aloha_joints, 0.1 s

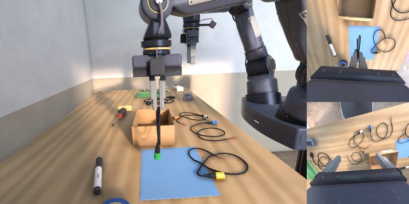R joints -41 31 -9 78 -13 83 36, 445 -15 263, 0 0 -100, 0 100 0, 110. L joints 4 39 -15 58 -10 79 81, 570 376 172, 0 0 -100, -100 -7 0, 6. Torso joints 461. Camera 543 812 289, 9 -97 -25, -100 -8 -4
[0.062, 0.673, -0.259, 1.019, -0.182, 1.376, 1.410, 0.05, -0.709, 0.534, -0.149, 1.358, -0.219, 1.451, 0.621, 1.00, 0.461]

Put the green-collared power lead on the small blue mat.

[0.074, 0.687, -0.262, 1.085, -0.180, 1.296, 1.414, 0.00, -0.709, 0.534, -0.149, 1.358, -0.219, 1.451, 0.621, 1.00, 0.461]
